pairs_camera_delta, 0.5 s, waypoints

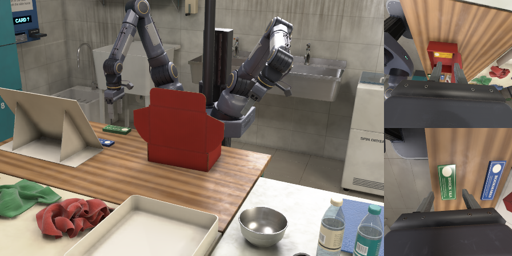R -360 -68 1980, -1 93 36, -32 34 -88, 70. L 198 -65 1546, -47 75 47, -35 34 -87, 30. Base. Camera 751, 2 -93 -36

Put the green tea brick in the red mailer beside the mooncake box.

R: position x=-1 y=+70 z=+28 rotation rx=+0.4 ry=+0.9 rz=+0.6 | L: position x=+0 y=+1 z=-1 | base forward=+0 left=+0 turn_left=+0.0
